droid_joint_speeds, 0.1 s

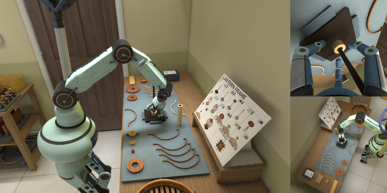R joints -9 47 92 33 51 -135, 473 191 74, -23 40 -89, -45 76 46, 64, tips 0 -46 148, 32 18 147, -32 18 147. Torso joints 307. Base. Camera 378 -892 851, 2 86 -52, 100 -6 -5

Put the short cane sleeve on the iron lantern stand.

[0.10, -0.19, -0.09, -0.14, 0.27, 0.11, 0.53, 0.000, 0.046, -0.008, 0.000, 0.000, 0.000, 0.000, 0.000, 0.000, 0.001, 0.000, 0.000, 0.00]
